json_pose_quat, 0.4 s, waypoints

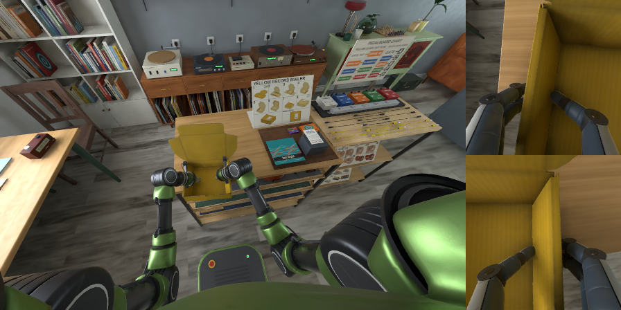R 506 -55 22, 37 -12 -92, -2 -99 12, 22, tips 0 -20 144, 12 20 146, -12 17 145. L 509 151 23, 38 10 -92, -2 -99 -12, 23, tips 0 19 144, 12 -21 145, -12 -21 146. Base. Head -10 54. Camera 104 -12 774, 58 -10 -81, -17 -99 0
{"right": {"position": [0.506, -0.055, 0.022], "rotation": [0.061, 0.980, -0.001, 0.190], "gripper": 0.022, "thumb": [0.000, -0.020, 0.144], "index": [0.012, 0.020, 0.146], "middle": [-0.012, 0.017, 0.145]}, "left": {"position": [0.509, 0.151, 0.023], "rotation": [0.057, -0.979, 0.023, -0.192], "gripper": 0.023, "thumb": [0.000, 0.019, 0.144], "index": [0.012, -0.021, 0.145], "middle": [-0.012, -0.021, 0.146]}, "base": [0.000, 0.000, 0.000], "head": [-0.173, 0.941]}

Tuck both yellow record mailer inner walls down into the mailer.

{"right": {"position": [0.506, -0.058, 0.023], "rotation": [0.019, 0.981, -0.005, 0.192], "gripper": 0.004, "thumb": [0.000, -0.001, 0.136], "index": [0.012, -0.001, 0.137], "middle": [-0.012, 0.002, 0.140]}, "left": {"position": [0.509, 0.154, 0.023], "rotation": [0.013, -0.982, 0.010, -0.190], "gripper": 0.006, "thumb": [0.000, 0.003, 0.138], "index": [0.012, -0.004, 0.140], "middle": [-0.012, -0.006, 0.141]}}
